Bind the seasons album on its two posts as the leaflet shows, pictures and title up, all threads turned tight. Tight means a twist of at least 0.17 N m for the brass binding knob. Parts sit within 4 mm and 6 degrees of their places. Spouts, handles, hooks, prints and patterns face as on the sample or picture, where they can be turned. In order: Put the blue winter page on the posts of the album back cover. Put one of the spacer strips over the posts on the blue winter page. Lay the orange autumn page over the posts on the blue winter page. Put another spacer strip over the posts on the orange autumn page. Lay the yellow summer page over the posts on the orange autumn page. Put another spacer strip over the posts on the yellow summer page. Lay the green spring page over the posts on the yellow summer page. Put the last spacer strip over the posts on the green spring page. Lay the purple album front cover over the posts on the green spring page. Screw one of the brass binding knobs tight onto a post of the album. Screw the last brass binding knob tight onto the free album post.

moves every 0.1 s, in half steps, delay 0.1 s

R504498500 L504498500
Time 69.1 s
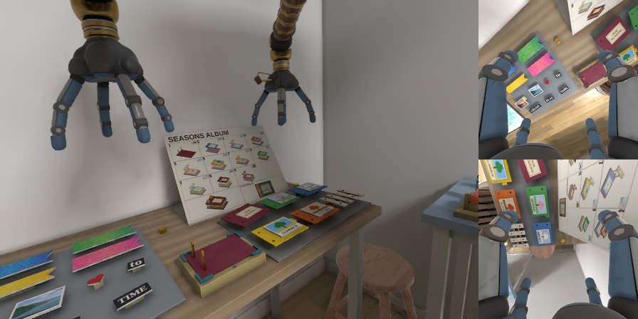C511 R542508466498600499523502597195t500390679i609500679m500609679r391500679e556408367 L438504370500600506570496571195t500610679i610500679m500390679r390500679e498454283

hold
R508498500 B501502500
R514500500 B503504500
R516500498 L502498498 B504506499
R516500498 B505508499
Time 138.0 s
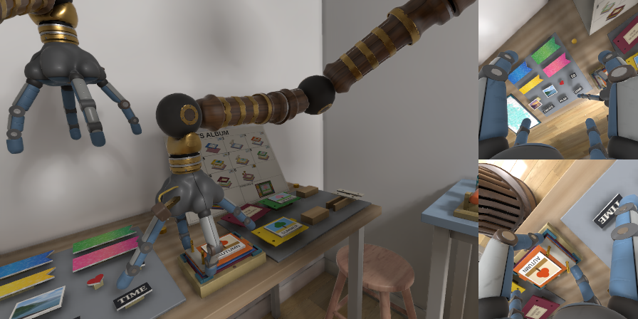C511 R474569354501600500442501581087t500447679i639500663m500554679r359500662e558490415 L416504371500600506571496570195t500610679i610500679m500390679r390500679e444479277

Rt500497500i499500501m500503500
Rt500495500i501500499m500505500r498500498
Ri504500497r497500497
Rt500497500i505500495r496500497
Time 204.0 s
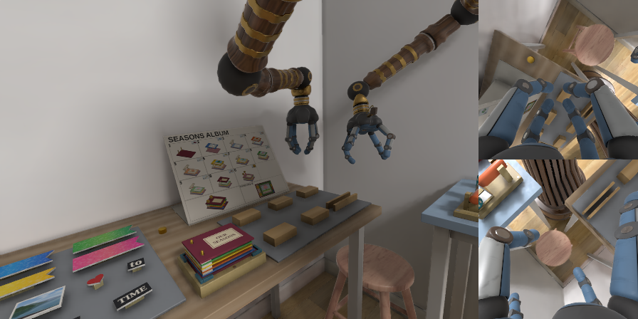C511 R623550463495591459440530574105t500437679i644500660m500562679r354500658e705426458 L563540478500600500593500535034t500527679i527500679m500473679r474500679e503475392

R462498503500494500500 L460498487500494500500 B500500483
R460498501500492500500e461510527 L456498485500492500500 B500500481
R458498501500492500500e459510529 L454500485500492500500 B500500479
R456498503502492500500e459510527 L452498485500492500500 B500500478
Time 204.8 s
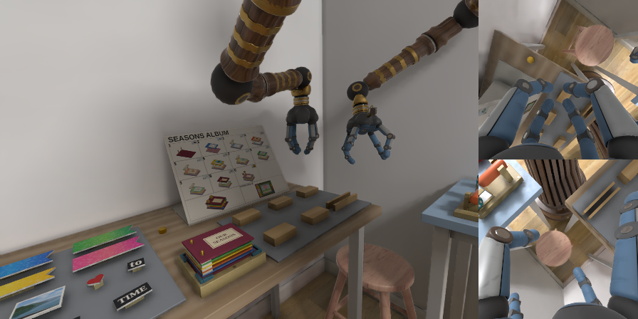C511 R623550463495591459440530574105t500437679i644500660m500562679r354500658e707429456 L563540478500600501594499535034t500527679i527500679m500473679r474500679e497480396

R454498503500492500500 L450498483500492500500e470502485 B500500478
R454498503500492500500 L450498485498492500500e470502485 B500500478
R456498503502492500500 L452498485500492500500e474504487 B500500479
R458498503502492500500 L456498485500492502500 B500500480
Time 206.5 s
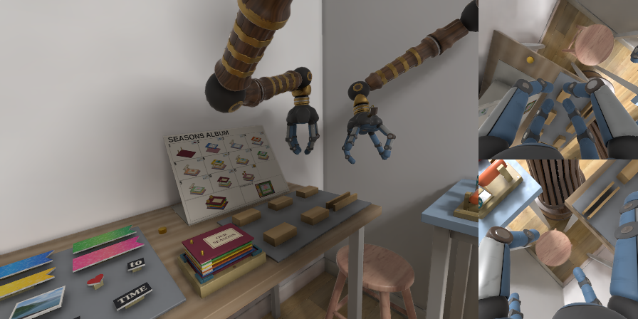C511 R623550463494591459440530574105t500437679i644500660m500562679r354500658e708433452 L564540478500600500594500535034t500527679i527500679m500473679r474500679e493484402

L494508510500508500500
L491518522500512502500
L487526532498518502500
L483532540498522502500
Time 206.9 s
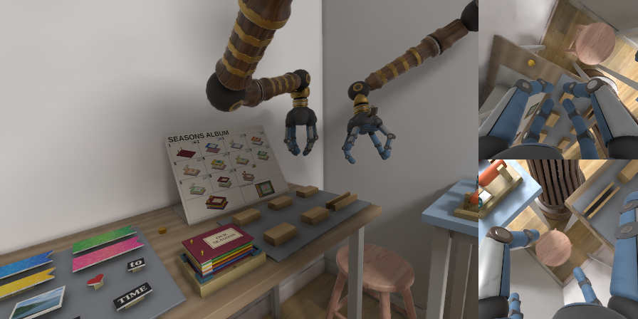C511 R623550463494591459440530574105t500437679i644500660m500562679r354500658e708433452 L562544483499600499597502526034t500527679i527500679m500473679r474500679e495482404

L481536547498524502500
L479536547498524504500e529476525
L479536543500524504500e529476525
L477536537500522502500
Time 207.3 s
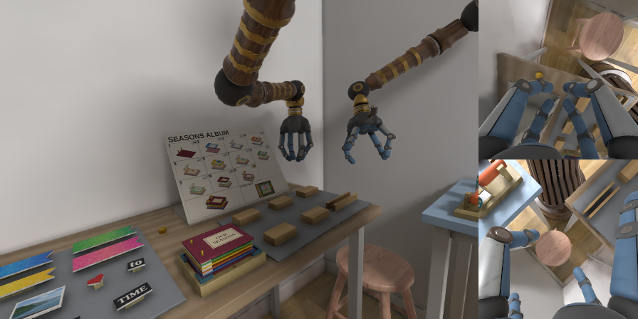C511 R623550463494591459440530574105t500437679i644500660m500562679r354500658e708433452 L558552493496600497599504510034t500527679i527500679m500473679r474500679e501478410

L477536529500518500500
L477536519500514500500
L474536513502512500500
L476534511502510500500
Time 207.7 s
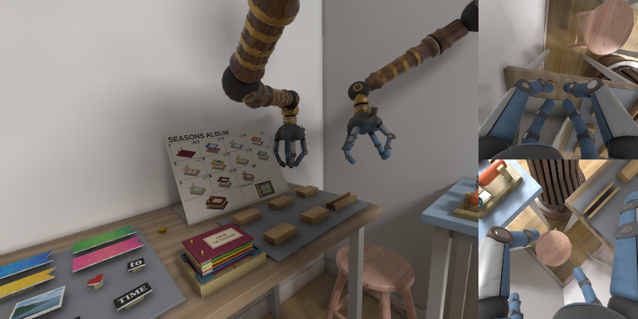C511 R623550463494591459440530574105t500437679i644500660m500562679r354500658e708433452 L553560499495600496600505496034t500527679i527500679m500473679r474500679e505478411

L478530507502506500500
L484520504502504500500
L490512502
L496504498500502500500
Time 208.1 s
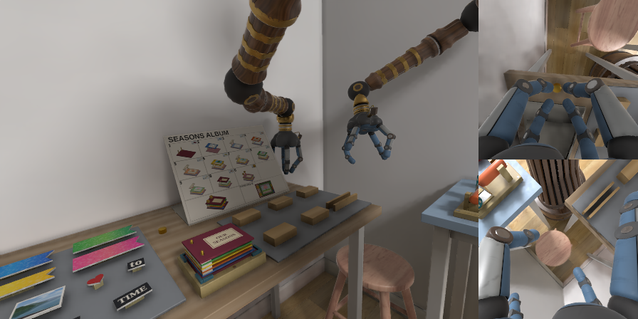C511 R623550463494591459440530574105t500437679i644500660m500562679r354500658e708433452 L549567501495600496600505492034t500527679i527500679m500473679r474500679e506479411

hold
hold
hold
hold
L496506494
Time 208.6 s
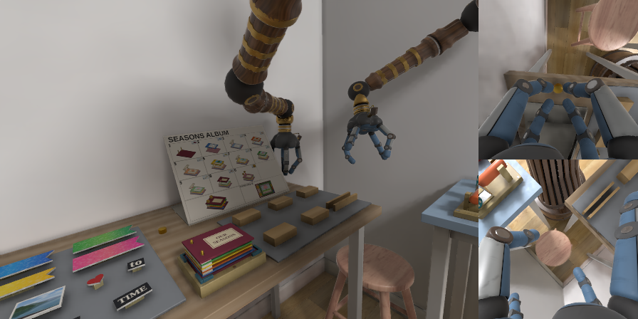C511 R623550463494591459440530574105t500437679i644500660m500562679r354500658e708433452 L548567501495600496599505491034t500527679i527500679m500473679r474500679e506479411

L492514492
L488524490502500500500
L488532488e502508496
L492532490
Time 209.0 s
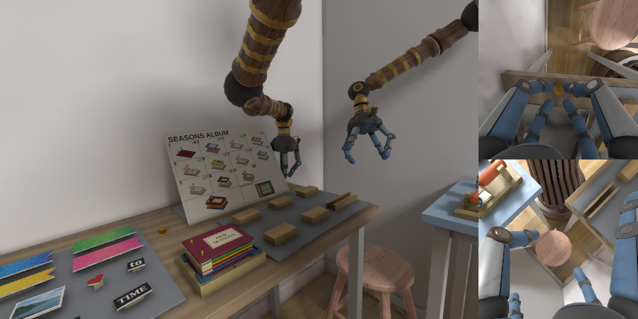C511 R623550463494591459440530574105t500437679i644500660m500562679r354500658e708433452 L546573499495600497599505491034t500527679i527500679m500473679r474500679e505481409

L496526496
L498520496
L500510496
hold
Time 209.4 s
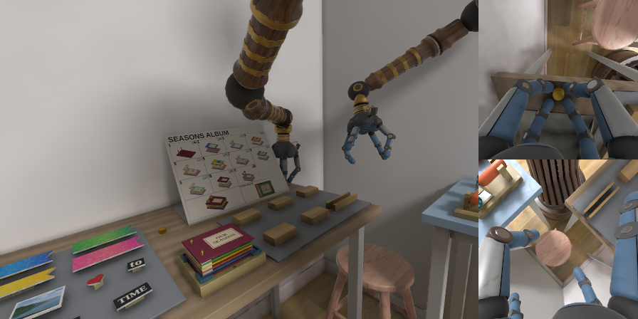C511 R623550463494591459440530574105t500437679i644500660m500562679r354500658e708433452 L546577499495600497599505491033t500526678i526500679m500473679r474500679e506483409

L498502496
Lt500498501i497500500m500503500r503500500
Lt500496501i495500500m500505500r505500500
Lt500495500m500505500r505500500
Lt500495500i495500500m500506500r506500500
